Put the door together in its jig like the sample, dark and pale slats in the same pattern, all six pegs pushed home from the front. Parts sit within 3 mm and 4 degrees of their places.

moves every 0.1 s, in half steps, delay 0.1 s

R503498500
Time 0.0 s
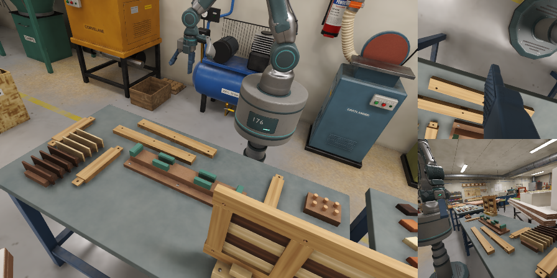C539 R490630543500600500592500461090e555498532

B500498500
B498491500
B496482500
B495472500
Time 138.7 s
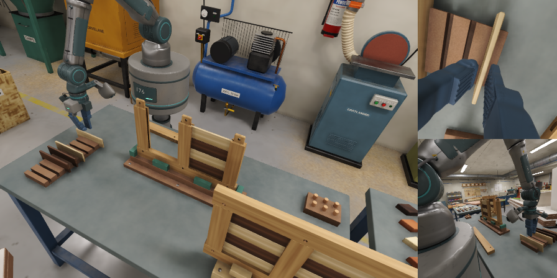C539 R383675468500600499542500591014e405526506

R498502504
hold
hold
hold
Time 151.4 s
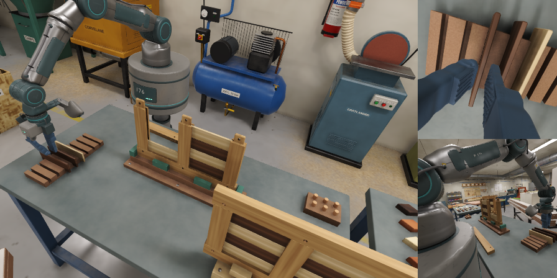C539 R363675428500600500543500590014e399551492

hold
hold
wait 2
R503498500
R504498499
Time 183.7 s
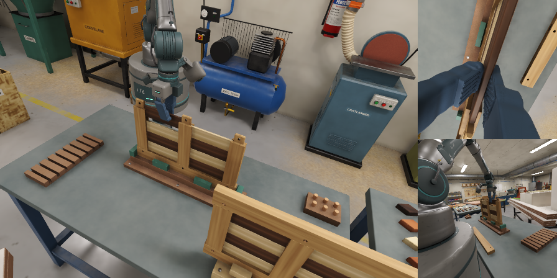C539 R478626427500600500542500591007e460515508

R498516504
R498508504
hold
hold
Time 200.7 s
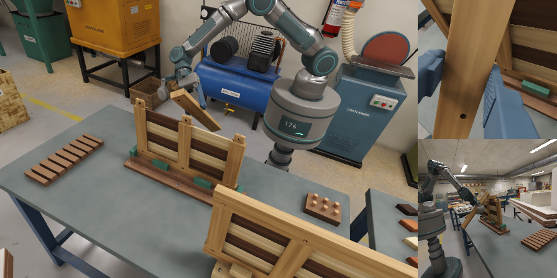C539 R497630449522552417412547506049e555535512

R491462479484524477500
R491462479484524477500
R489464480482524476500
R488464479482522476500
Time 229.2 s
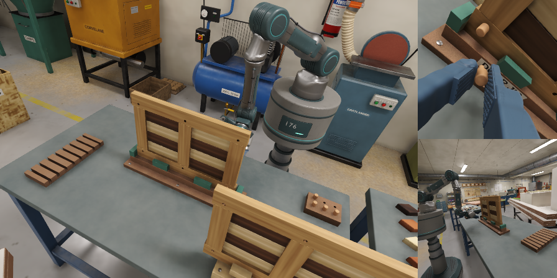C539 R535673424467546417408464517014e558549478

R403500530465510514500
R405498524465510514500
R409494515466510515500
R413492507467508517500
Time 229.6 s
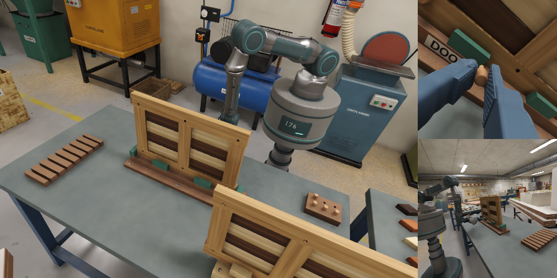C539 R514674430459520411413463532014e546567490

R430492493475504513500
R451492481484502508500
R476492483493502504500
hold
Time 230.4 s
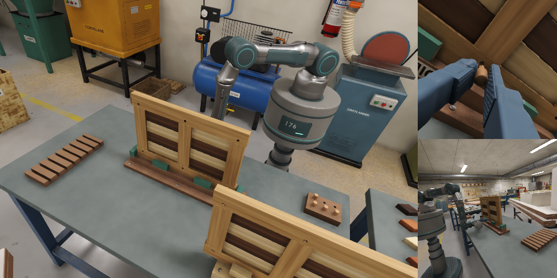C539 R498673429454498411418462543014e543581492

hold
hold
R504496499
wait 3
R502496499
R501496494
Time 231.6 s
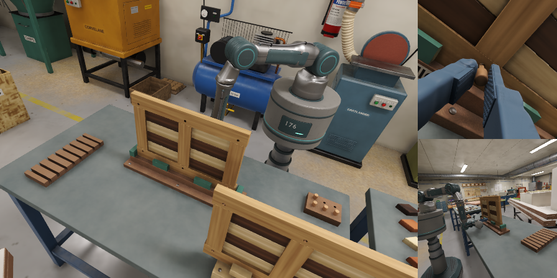C539 R497673427455498411417462542014e544581490

R497496490
R494496487
R494496484
R493496482
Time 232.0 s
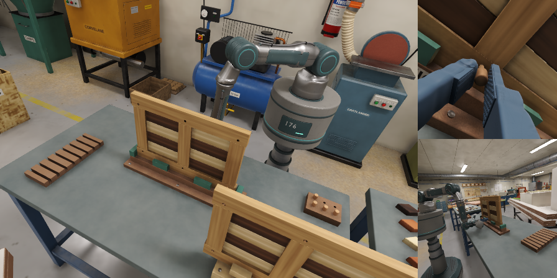C539 R497672425455499411417462542014e544581489

R493496482
R493496482
R493496482
R493496482
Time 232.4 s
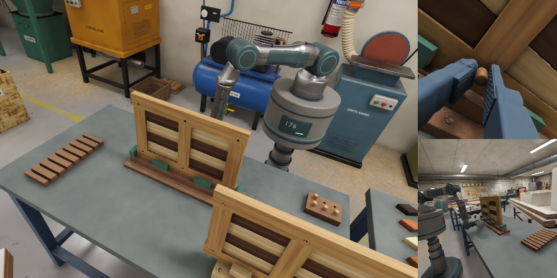C539 R496672423455499411417463542014e544582488

R493496482
R493496482
R496496485
hold
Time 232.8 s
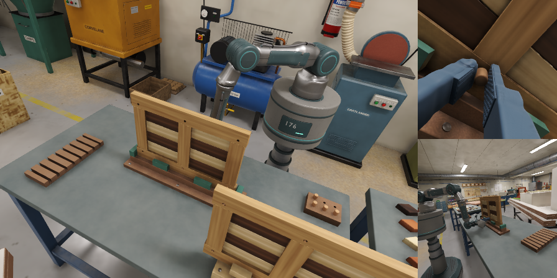C539 R495673421455499411417463542014e545582487

hold
R498496494
R499496498498500501510
R500494500498500501506
hold
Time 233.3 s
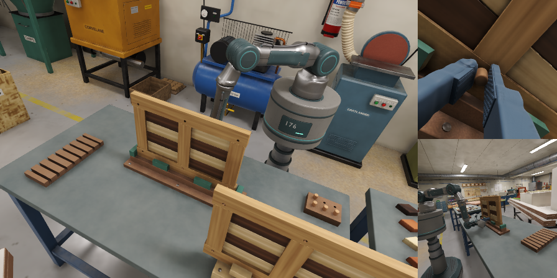C539 R495673421455498411417463542014e545582487

hold
R503496500
R507494515
R513494531
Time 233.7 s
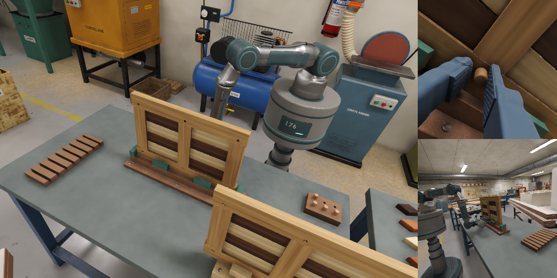C539 R495672422455498411417462542020e544582488

R523496546
R532498549504500499500
R547500523513498494500
R563500492525496490500
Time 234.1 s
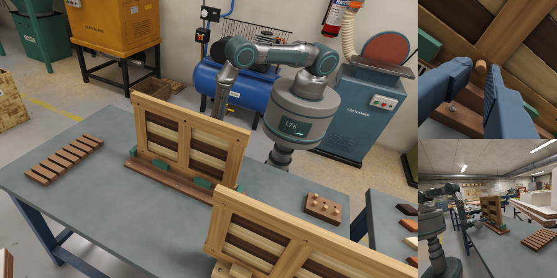C539 R500672431455501411417462541020e543577492

R575502469534494488500
R580500465535494486503
R583500465537492488500
R586500466537492488500
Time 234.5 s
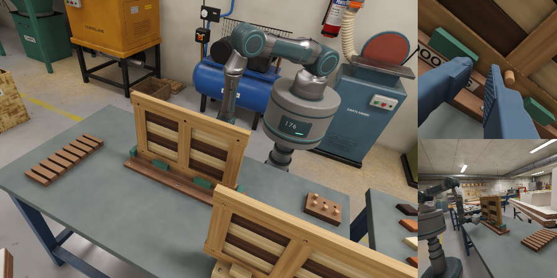C539 R515673425459526412413462530023e550561483

R587498464537492488500
R590496465537492488500
R594494466537492488500
R600494467537492488500
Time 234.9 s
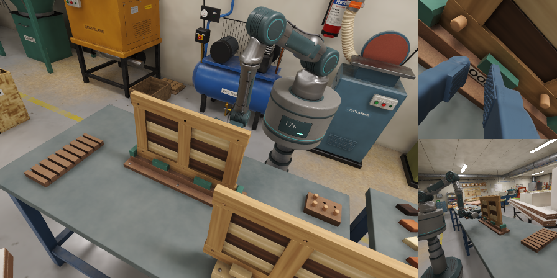C539 R531673418466548419409463516023e560548475

R605496468538490489500
R610498469538490489500
R611498471535490489500
R614498471535490489500
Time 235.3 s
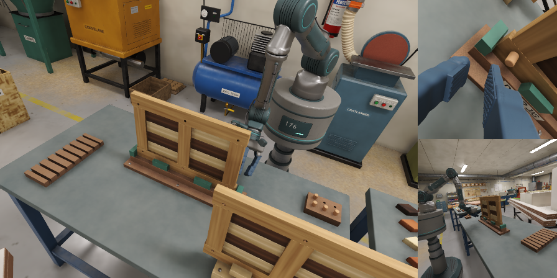C539 R553673411475571434405467501023e579534463

R615500476534490490500
R616498477534490490500
R614500478534490490500
R612500478532490492500
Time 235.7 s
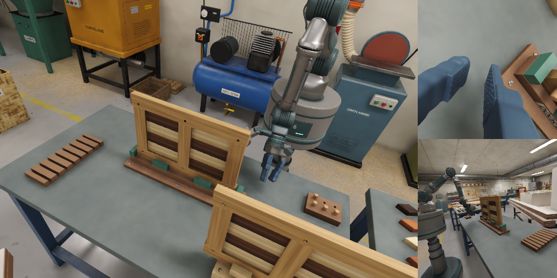C539 R576674406484586452404475487023e598526455

R598500484528490493500
R585500490525492492500
R576500492523494494500
R582502489525494495500
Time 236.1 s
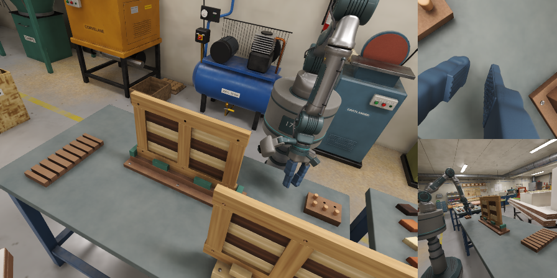C539 R599674402492596472404485476023e616523450

R592504492526492494500
R594506495526492491500
R584504495525492492500
R564504496521494493500
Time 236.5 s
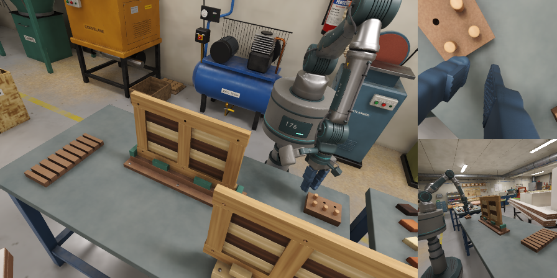C539 R617675399496600491405494470023e628525445

R544504497513496494500
R521502501506498495500
hold
R500498503
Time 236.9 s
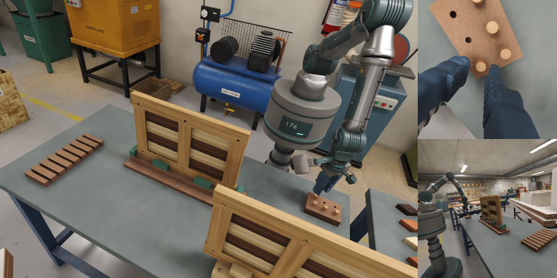C539 R626676399499600500406499467023e631527443

hold
hold
hold
R497498503
R494498502
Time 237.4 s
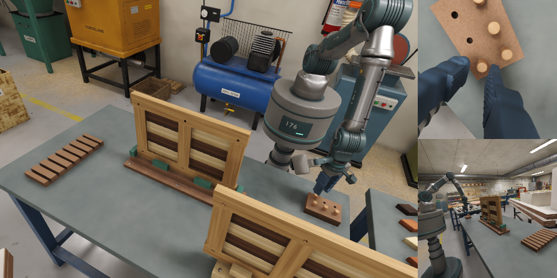C539 R626676399500600499406500467023e631527443

hold
hold
hold
R500522503
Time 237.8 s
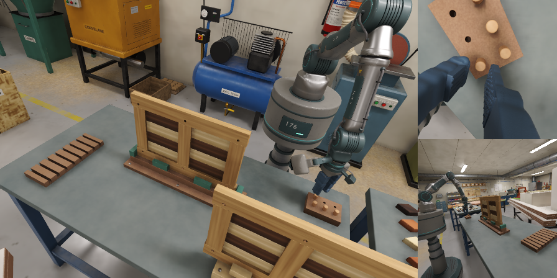C539 R625676399500600499406500467023e631527443

R500544503
R503550503
R503536503
R504518505
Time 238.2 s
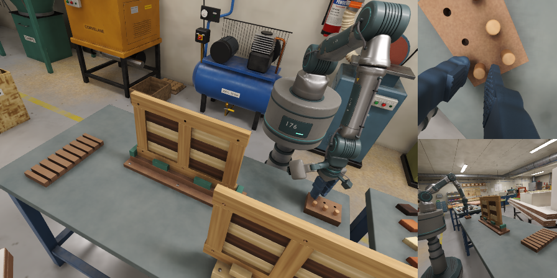C539 R625684399500600500406500467023e630534438

hold
hold
R498498501500500500477
hold
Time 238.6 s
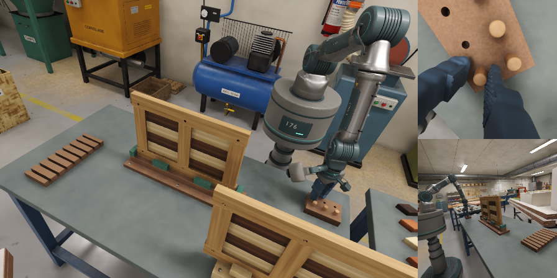C539 R626686399500600499406500467023e630535437

hold
hold
hold
hold
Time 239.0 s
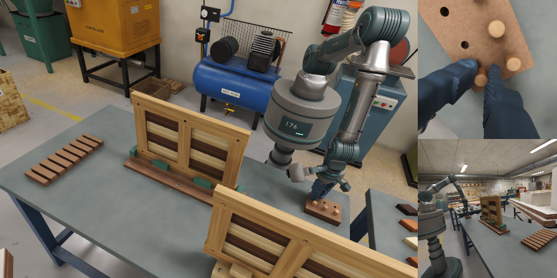C539 R626686399500600500406500467014e630535437

R500474503
R494452505
R474442516497502497500
R450446531496504493500
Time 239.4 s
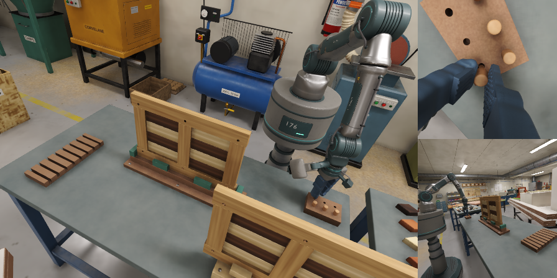C539 R625680400500600499406500467014e630531440

R428454539494506489500
R415464544492506491500
R409470547491506492500
R406472546491506495500
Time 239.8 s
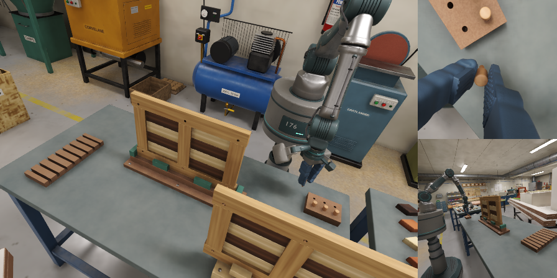C539 R609671408507600494405505471014e619522449

R403474543489506496500
R402476542487506497500
R401480540487506500500
R397480538486504501500
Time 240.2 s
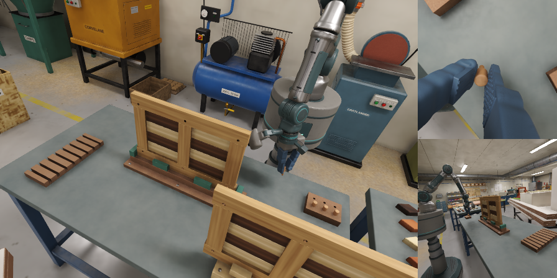C539 R586666417510598483403506475014e602517462

R397484538486504501500
R397486538484506500500
R397490536483506501500
R396492534480504501500
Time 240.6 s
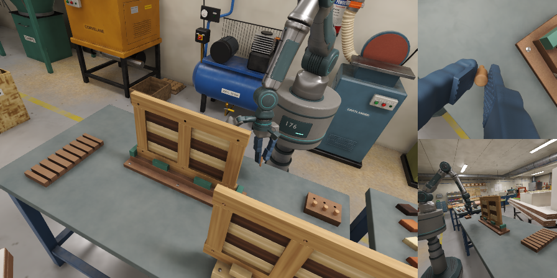C539 R564663425510595471402503478014e588517473

R395496532478504502500
R393496531477506503500
R393498531475506505500
R396500531474506506500
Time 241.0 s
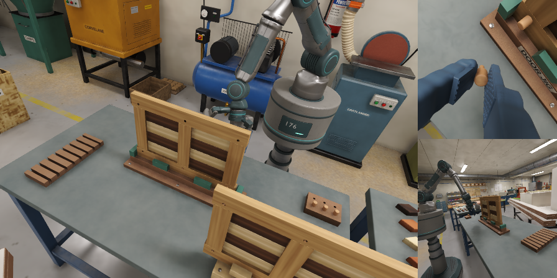C539 R540663431508589456402499481014e575522483

R396502531471508506500
R393502531469508507500
R392502532468508511500
R395504532467510514500
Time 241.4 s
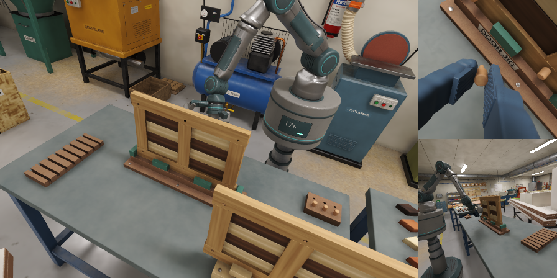C539 R520664437503580440401493486014e565529492

R397508533466510515500
R403510530464510516500
R408510529464512516500
R411510527466514518500
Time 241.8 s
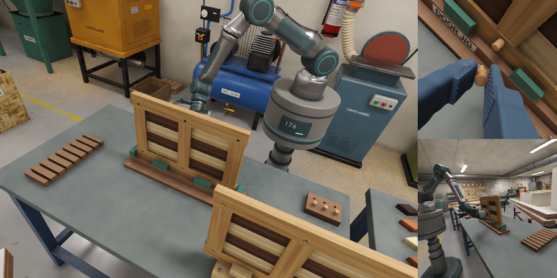C539 R496666444489559420402479498014e550546505

R415510523467514520500
R418510521467514520500
R422510518467514520500
R426510514468516518500
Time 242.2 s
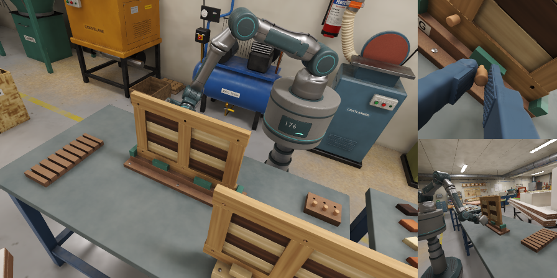C539 R480668449476540411406468511014e544559511

R431510513470516520500
R434508511471516521500
R438508507471516521500
R444506502472516520500
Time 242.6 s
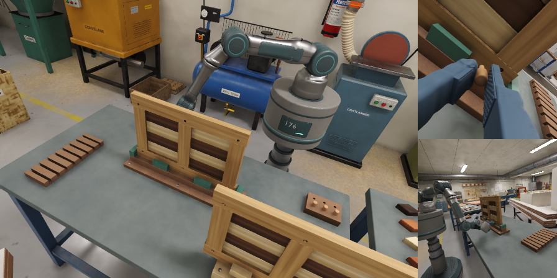C539 R462671452461513409414458531014e539583515

R457504492477514516500
R471502480483508511500
R486498483491504505500
hold
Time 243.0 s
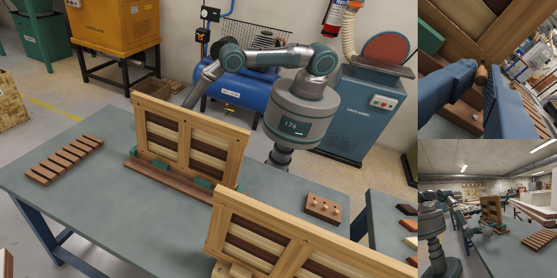C539 R455672450455498411420456541014e539597513

hold
R503498497500500500500
R503498497
hold
